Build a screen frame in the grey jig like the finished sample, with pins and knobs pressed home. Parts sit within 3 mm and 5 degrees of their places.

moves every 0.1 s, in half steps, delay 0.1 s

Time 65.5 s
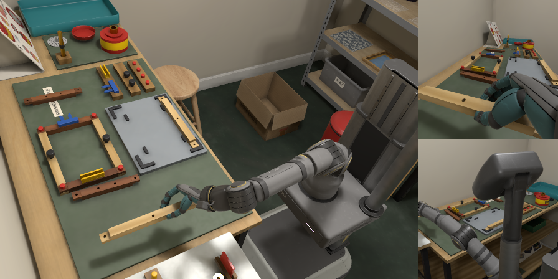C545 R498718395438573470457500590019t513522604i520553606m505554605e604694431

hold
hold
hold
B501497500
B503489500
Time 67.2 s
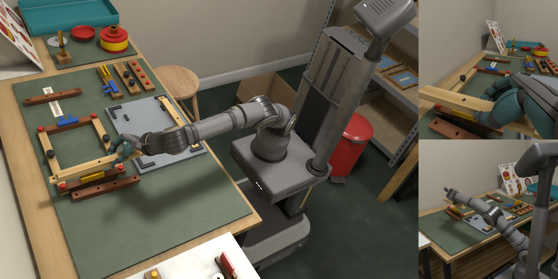C545 R453718440438573470456500590019t513522604i520553606m505554605e559694476

B507474500
B504487500
hold
hold
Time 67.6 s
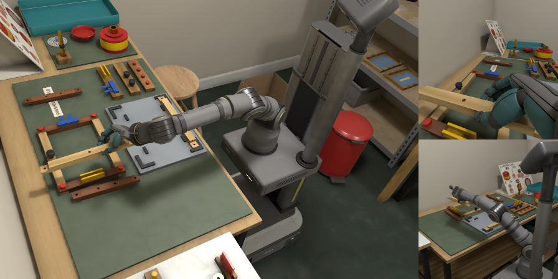C545 R448718445438573470456500590019t513522604i520553606m505554605e554694481

hold
hold
R502498522498488499500
R505500543498476499500
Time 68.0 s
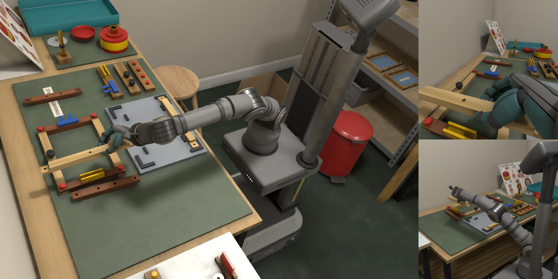C545 R448718445439573470456500590019t513522604i520553606m505554605e554693482

R508500561497462497500
R510502568495454496500
R511504566495450496500
R510504564495450496500
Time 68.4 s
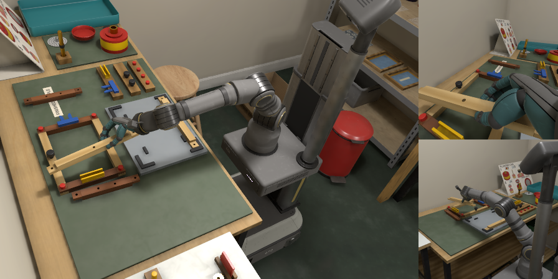C545 R449718454448573456438502578019t513522604i520553606m505554605e561682492

R509502559495450496500
R509502555498450495500
R506500552498450495500
R505500547498450495500
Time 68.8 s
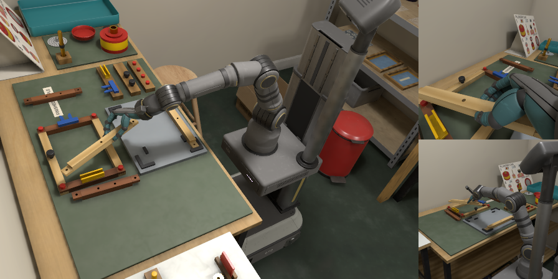C545 R451719462463574443420506559019t513522604i520553606m505554605e563676504

R503498546497450497500
R502498544497450497500
R502496544499450497500
R501498541500448496500
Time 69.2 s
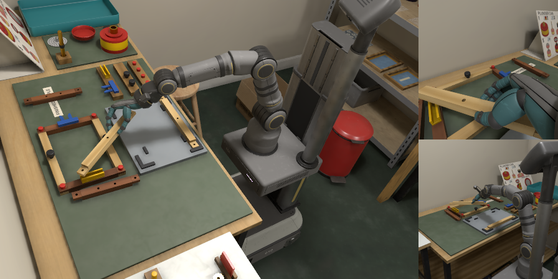C545 R452719468481573435407508537019t513522604i520553606m505554605e561675513

R501498541500448496500
R501498541498448495500
R501498541498448495500
R503498542498448495500
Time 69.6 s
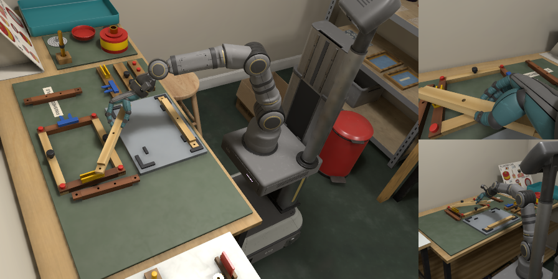C545 R453719475501574432401511512019t513522604i520553606m505554605e556677519

R502498544500448496500
R503500546500448496500
R505500549500448496500t501513497i499490497m500496499
R506504552500450496500
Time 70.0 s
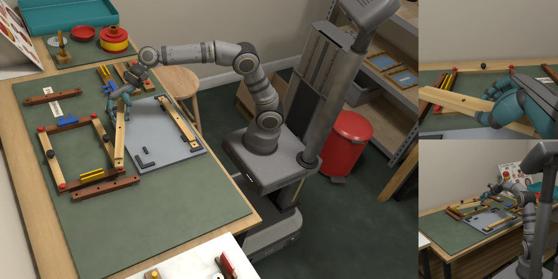C545 R454719481521574435402514485019t513522604i520553606m505554605e548681523

R506510556501450496500
R506522556501452496500
R505534547501456496500
R504542534501464496500
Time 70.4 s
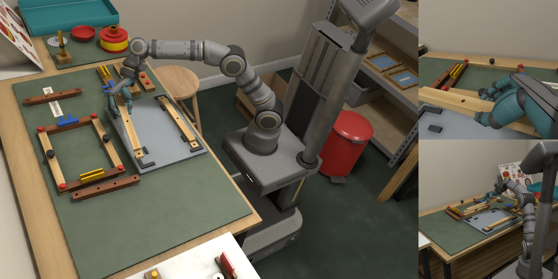C545 R456722490537573443409516461019t512521604i520553605m505554605e540688528

R504536519501476498500
hold
Rt503514497
hold
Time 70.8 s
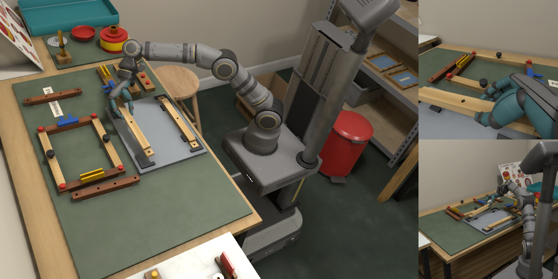C545 R457726492544573448414517451019t512521604i520553605m505554605e536692529

hold
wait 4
R501498498
hold
hold
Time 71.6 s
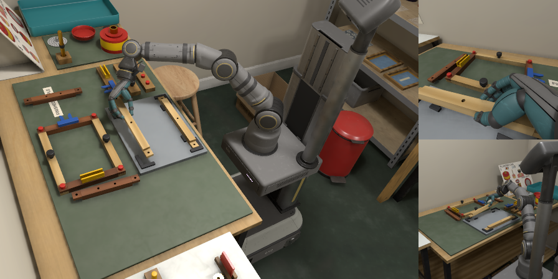C545 R457726492544573448414517451019t513521605i520553606m505554605e536692529

hold
hold
Ri499493497
hold
hold
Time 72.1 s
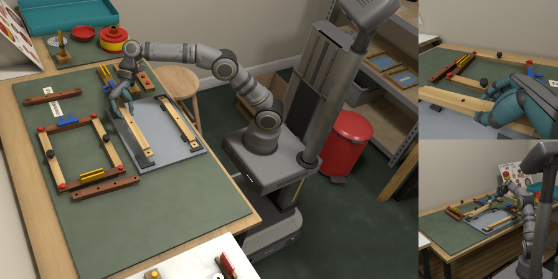C545 R457726492544573448414517451019t513522605i520553605m505554605e536692529

hold
Ri498492498
Rt501514496
hold
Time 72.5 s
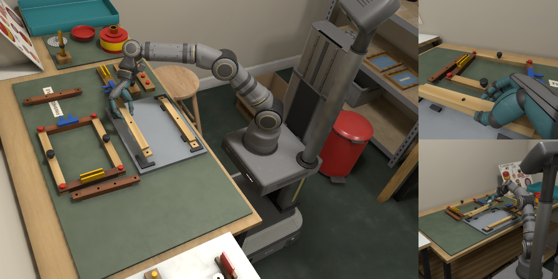C545 R457726492544573448414517451019t513522605i520554605m505554605e536692529

hold
hold
R497514503491502495500
R493528506487504490500
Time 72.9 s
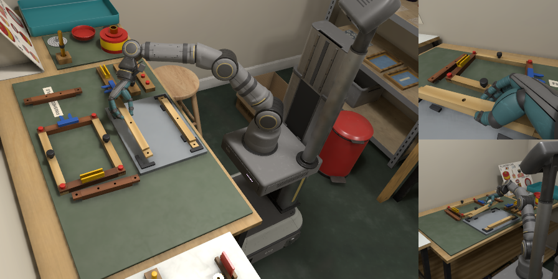C545 R457726492544573448414517451019t513522604i519554606m505554606e536692529

R493540506487504490500
R497542503490504494500
R500538500
R502532501
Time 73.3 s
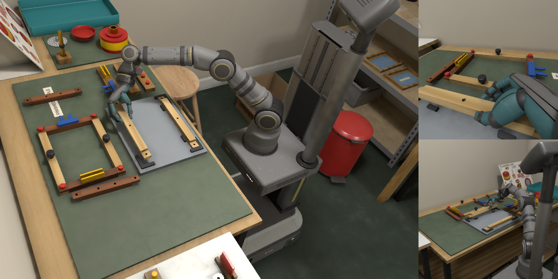C545 R456732492546568442414517452019t513522604i519554606m505554606e535694531

R501522498
R501512496
R502508494
R501508496498500499500
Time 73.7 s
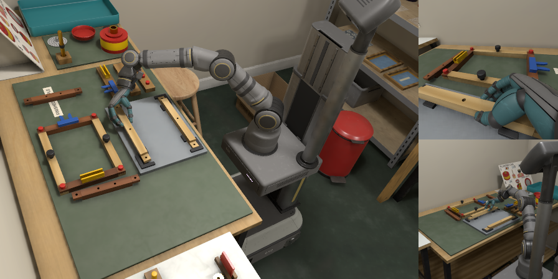C545 R456735492546567442414517452019t513522604i519554606m505554606e535694531

R497506497
R494504498496500500500
R496504499493500508500
R502506501488500519500
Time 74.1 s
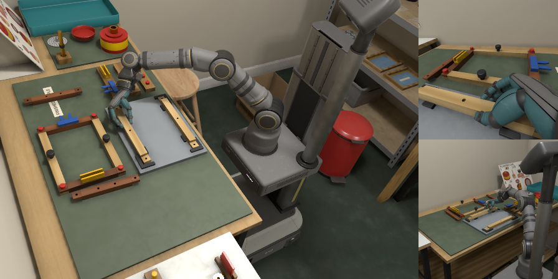C545 R456736492545567441414516452019t513522604i519554606m505554606e534695531

R505506504486500525500
R507508505486500525500
R505506504491500518500
R503504503494500510500
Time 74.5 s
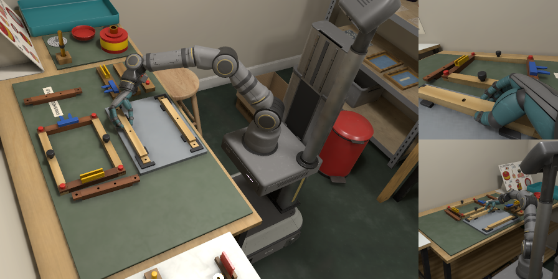C545 R456738492537567436413502451019t513522604i519554606m505554606e537692534

hold
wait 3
R500498500t501507498i499496499m500498499
R500496500t501500500i500499500m500499500
Rt500499500i500501500m500501500
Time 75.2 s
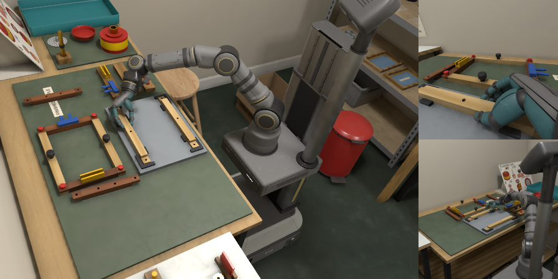C545 R456738492536567435413500451020t513521604i519554606m505554606e538692534

Rt500499500i500502500m500502500
Rt500498500i500502500m500503500
Rt500498500i500503500m500503500
Rt500492500i500509500m500509500
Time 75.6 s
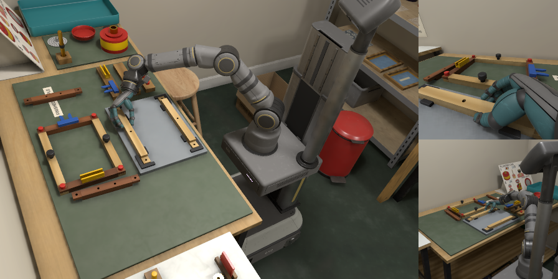C545 R457737492536567435413500451025t513519605i519556606m505557606e538691534

Rt500491500i500511500m500511500
Rt500493500
Rt500497500
hold
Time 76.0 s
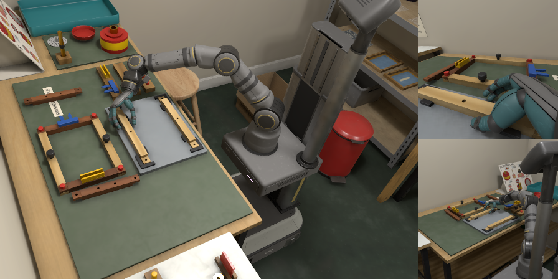C545 R456737492536567435413500451044t512511605i519567606m505568606e538691534

R500496500t500506500i501496500m500496500
R499476497500502500500i501495500m500494500
R498454493500506500500
R492438467502520501500t500505499i500497499m500498499
R483436438502534501500t500501500m500499500
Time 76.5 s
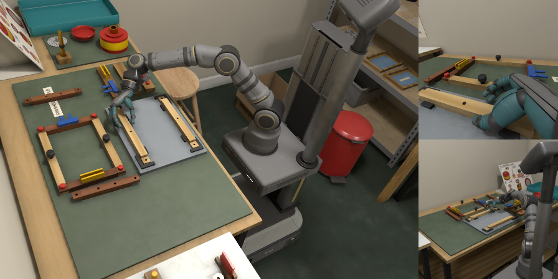C545 R456734492535567435412500453033t513516605i520563606m505562606e539690533

R472446412502544501500m500499500
R464456400502550501500
R457466400502552501500
R459472402502554501500
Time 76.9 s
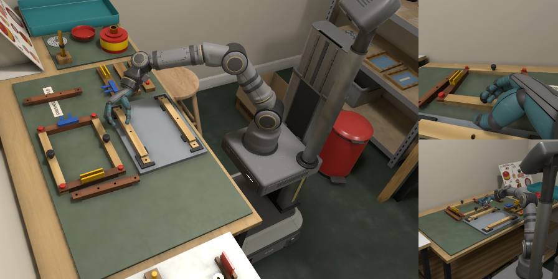C545 R452726479520568430404500473032t512517605i520561605m505562606e545684526

R462476410502554501500
R468480417502554501500
R476484424502554501500
R483488429502554501500
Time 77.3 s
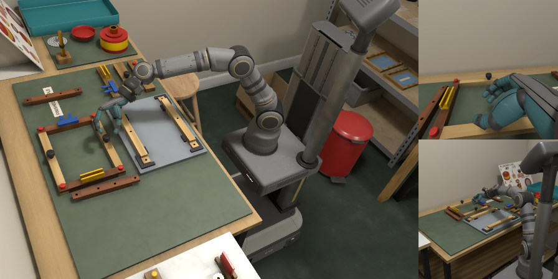C545 R445722466500569428400501501032t512517605i520561605m505561606e548682517

R491490434502554501500
R499492437502554501500
R507498443502554501500
R515500446499554502500
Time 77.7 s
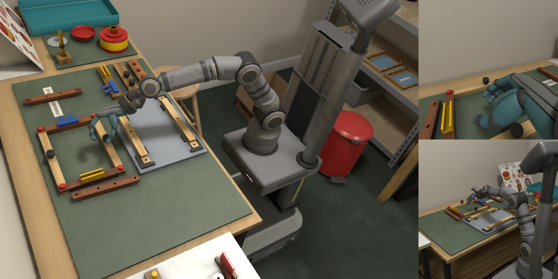C545 R443721456481570431404501528032t512517605i520561605m505561606e553681505

R524504449499554502500
R532506450500554500500
R542510454502554501500
R549512452502554501500
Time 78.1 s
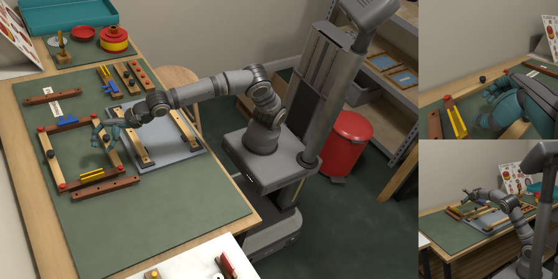C545 R446723448463570439415501553032t512517605i520561605m505561606e561683490

R556516451502556501500
R561522449502556501500
R563530443502556501500
R560538440502554501500
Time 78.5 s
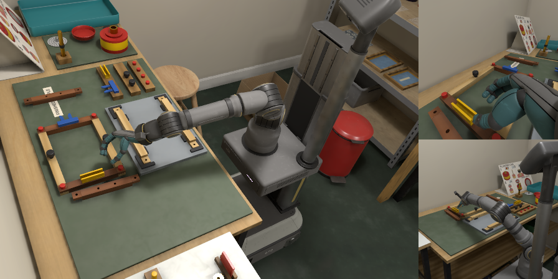C545 R454726441448571453434501575032t512517605i520561605m505561606e569691476

R548548443502546501500
R533552455500536500500
R517542472500522500500
R508524486500512500500
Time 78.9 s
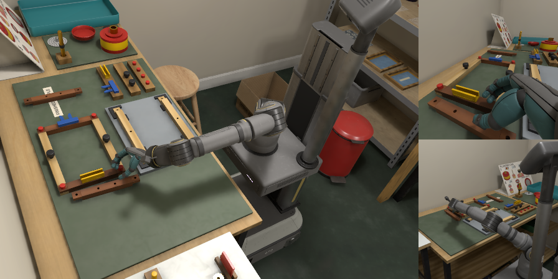C545 R461732433438571467453500588032t512517605i520561605m505561606e570701468

hold
hold
R497500501
hold
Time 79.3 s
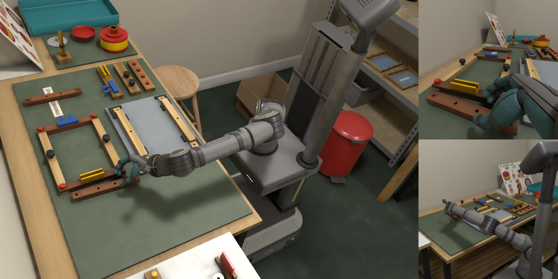C545 R461735432437571469456500590032t512517605i520561605m505561606e570702467

hold
R497504501
R497508501
R497516501
R497522501
R500526500
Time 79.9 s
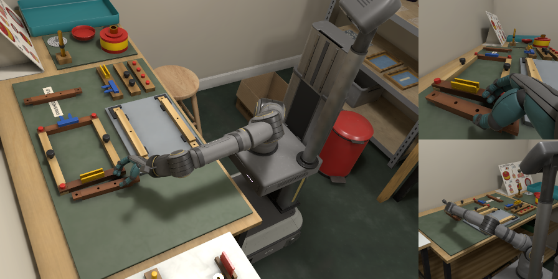C545 R461736432437571469456500590032t512517605i520561605m505561606e570703467

R500528500
R500524500
R499518504
R496514505m500502500
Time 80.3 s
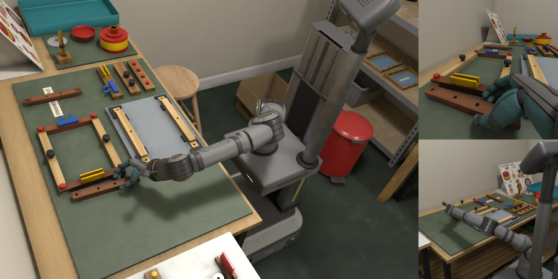C545 R461740432437571469456500590031t512517605i520561605m506560605e570704466

R496508505
Rm500503500
hold
Rm499503500
hold
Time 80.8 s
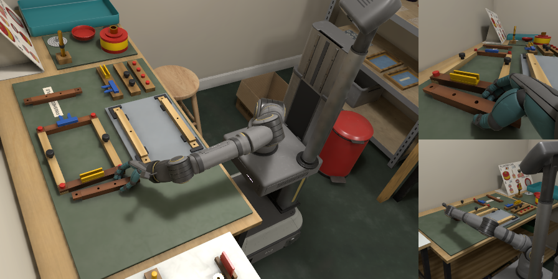C545 R461741432437571469456499590031t512517605i520561605m506561605e570705465

Rt500504500i500498500m499498500
Rt500506500i500496500m500496500
R496504505m500496500
Rt500505500i500496500m500495500
Rt500505500i500496500m500495500
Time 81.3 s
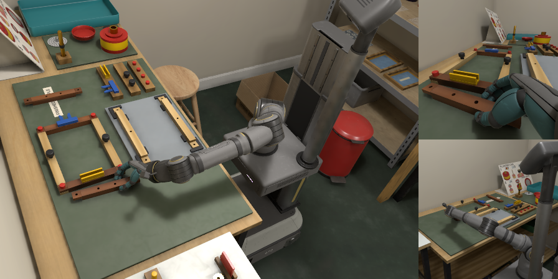C545 R461741432437571469456500590022t513522605i520557605m505557605e570705465

Rt500500499i500496500m500501500
Rt500502499i500501500m500499500
Rt501508498i499499500m500497499
Rt501513497i499497499m500494498
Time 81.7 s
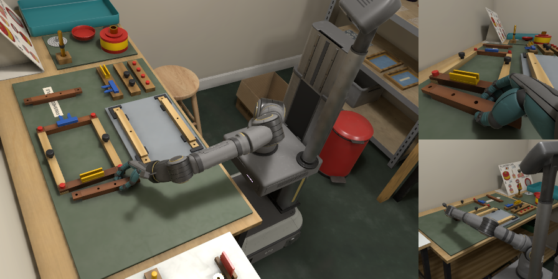C545 R461741432437571469456500590021t513522604i520557605m505556605e570705466

Rt501516496i499494498m500493497
Rt501514496
hold
hold
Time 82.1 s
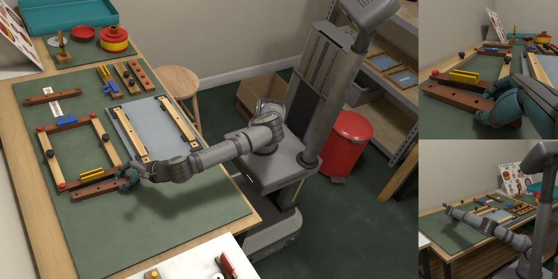C545 R461741432437571469456500590019t513524604i520556605m506556605e570705466

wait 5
R499498504
hold
hold
hold
hold
Re506516490
R497500503e512532481
Re516548474
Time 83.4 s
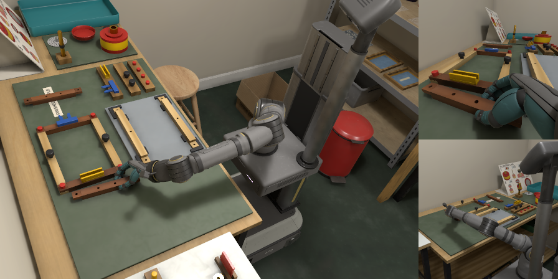C545 R461741433437571469456500590019t513524604i520556605m506556605e571706465

Re515554472
Re513560473
R500498500e510564474
R500486500
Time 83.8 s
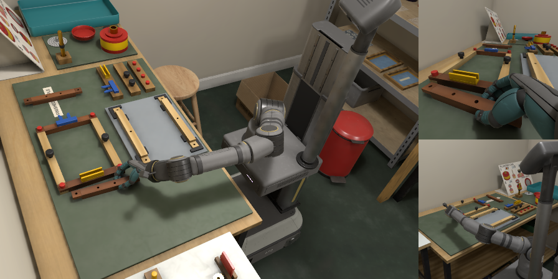C545 R461741433437571469456500590019t513524604i520556605m506556605e573715460

R500470500
R502438501498498499500
R503412503
R524398522
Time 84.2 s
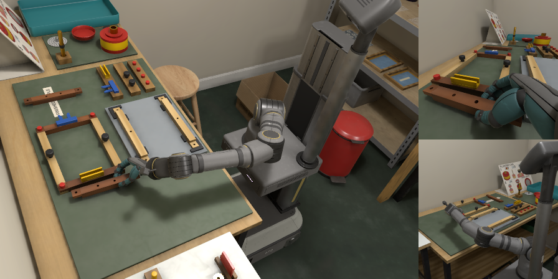C545 R461735432437571469456500590019t513524604i520556605m506556605e573715460

R548400547497498497500
R579422572497496497500
R599450588495496496500
R610474598498496495500e638452532
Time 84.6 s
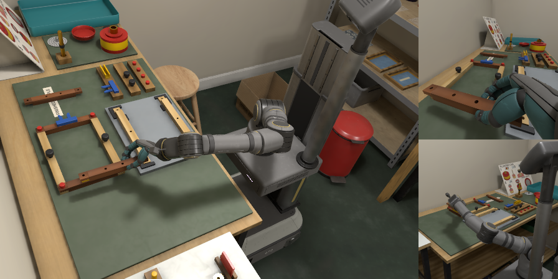C545 R470721440439571466454502589019t513524604i520556605m506556605e584705463

R615490603498496495500
R616498605498496495500
R616500605498496495500
R614506604498498495500
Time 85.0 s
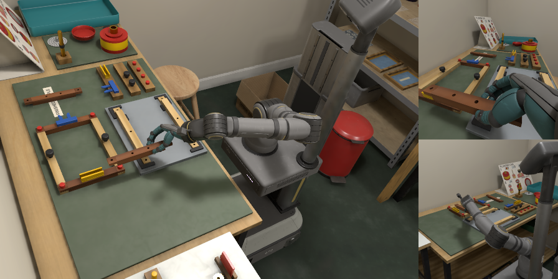C545 R488720455441572464452505588019t513524604i520556605m506556605e605700470

R611510601498498495500
R594522584
R572532564e575532533
R544530541e549534513
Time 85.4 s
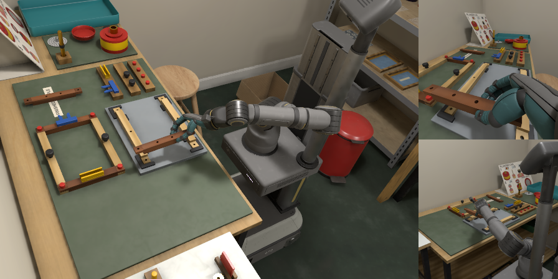C545 R503722469443573462451507587019t513524604i520556605m506556605e621700479

R524520522501500498500e525526501
hold
Rt500513497
hold
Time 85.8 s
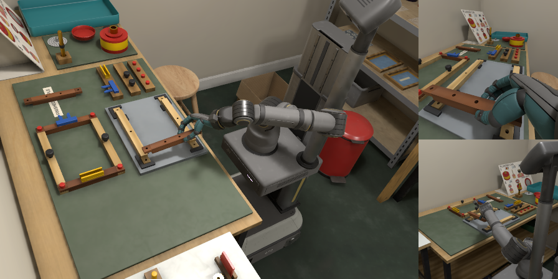C545 R506725471443573462451507587019t513524604i520556605m506556605e624703480

R497500501
hold
hold
hold
R498502499
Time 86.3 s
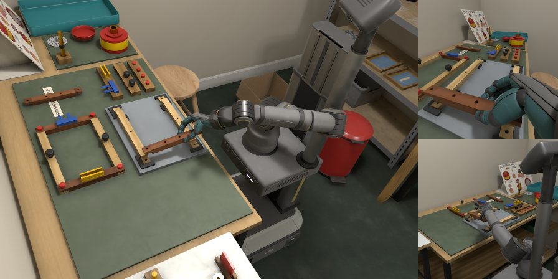C545 R506725472444573462451507587019t512524605i520556605m506556605e624703480

hold
hold
R497500501
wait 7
Rt502513496i500495499m499492497
hold
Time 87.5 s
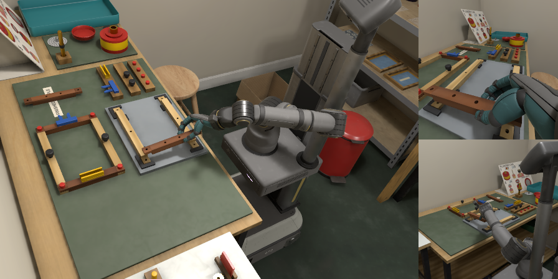C545 R506725471444573462451507587019t512524605i520556605m506556605e624703479

hold
hold
hold
Rt500513497
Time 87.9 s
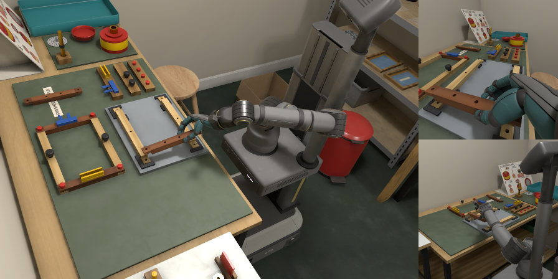C545 R506725471444573462451507587019t513524605i520556605m505555605e624703479

hold
hold
hold
R497500501496500505500
